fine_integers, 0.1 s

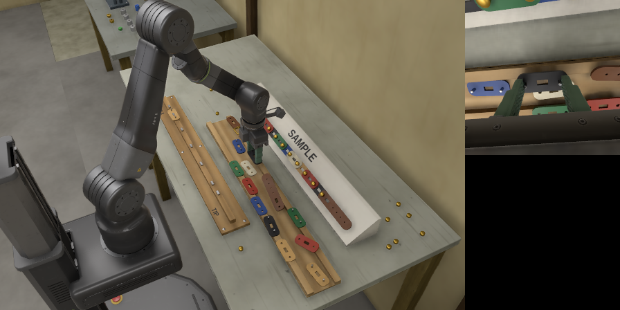R 512 108 49, 0 0 -100, -3 -100 0, 52. Base. Camera 83 -791 1020, 26 67 -70, 91 -41 -5
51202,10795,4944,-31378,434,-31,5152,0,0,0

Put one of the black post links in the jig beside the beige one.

48718,14562,5746,-31375,304,-5,4158,0,12,0
